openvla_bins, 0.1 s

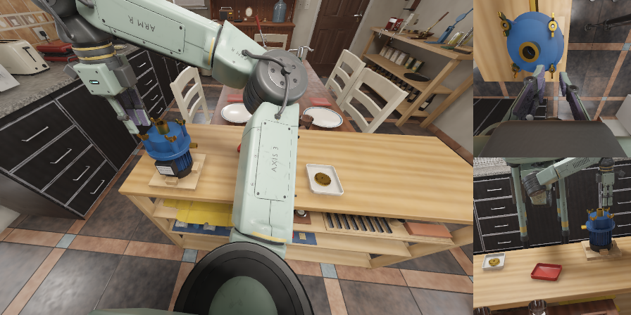R -265 -90 415, 1 69 73, -9 72 -69, 26. Base. Head 5 47. Camera 489, 0 -68 -73

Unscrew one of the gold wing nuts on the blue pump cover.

128 133 132 128 128 128 56 128 128 128 128 128
